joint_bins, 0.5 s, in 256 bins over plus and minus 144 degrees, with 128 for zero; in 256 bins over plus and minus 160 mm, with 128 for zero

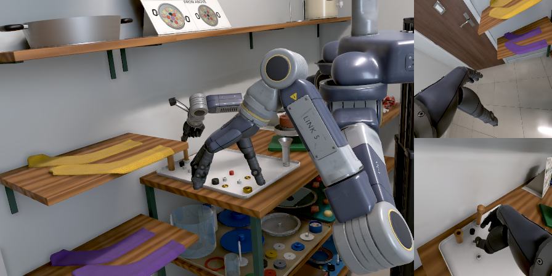R joints 43 73 -78 65 23 -84 119, 664 -417 134, 46 -4 -89, 2 -100 6, 13, tips 15 27 124, 16 66 124, 7 43 73, -10 40 65, -21 39 59. L joints -92 -66 145 127 82 -114 20, 322 351 282, 0 0 -100, -100 0 0, 96, tips 15 12 123, 21 -106 124, 4 -106 125, -13 -107 122, -28 -104 102. Torso joints 556. Base. Camera 177 1030 567, 25 -93 -27, -97 -23 -9

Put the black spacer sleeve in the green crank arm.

117 125 131 104 123 136 143 43 128 129 128 128 128 128 128 128 128 128 128 128 128 128 128 128 128 128 128 128 128 128 255 128 128 128 128 128 128 128 128 128 128 128 128 128 128 128 128 128 128 128
